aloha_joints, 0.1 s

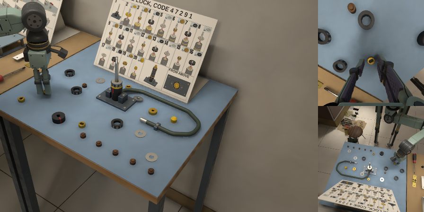R joints -69 101 78 107 77 99 13, 680 118 33, 0 0 -100, -80 -60 0, 34. Torso joints 576. Base. Camera 80 -643 679, 70 37 -61, 52 -85 8
[-1.205, 1.754, 1.358, 1.859, 1.336, 1.721, 0.232, 0.29, 0.576, 0.000, 0.000, 0.000]

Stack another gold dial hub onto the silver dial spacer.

[-1.206, 1.737, 1.373, 1.870, 1.355, 1.710, 0.273, 0.29, 0.576, 0.000, 0.000, 0.000]
